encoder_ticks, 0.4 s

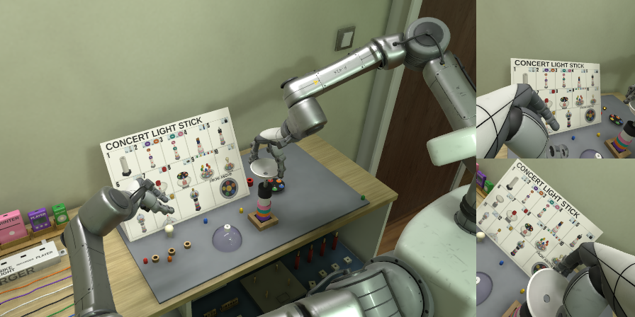R joints 119 42 -106 100 -99 55 -97, 607 1 222, 0 0 -100, 100 10 0, 83, tips 11 2 134, 25 104 137, 7 99 135, -12 47 60. L joints 36 81 -32 91 -55 50 -172, 609 322 246, -11 -69 -71, -99 16 0, 13, tips 15 -30 134, 16 -71 135, 7 -47 80, -11 -43 71. Torso joints 646. Base. Camera -137 686 986, 64 -50 -59, -60 -80 3
3399,2529,841,3189,921,2673,945,83,11,2,134,25,104,137,7,99,135,-12,47,60,2454,2971,1687,3085,1423,2618,92,13,15,-30,134,16,-71,135,7,-47,80,-11,-43,71,646,0,0,2048

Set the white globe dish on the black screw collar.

3394,2533,839,3197,909,2667,956,69,8,17,134,25,101,137,7,87,135,-11,46,60,2454,2971,1687,3085,1423,2618,92,13,15,-30,134,16,-71,135,7,-47,80,-11,-43,71,646,0,0,2048
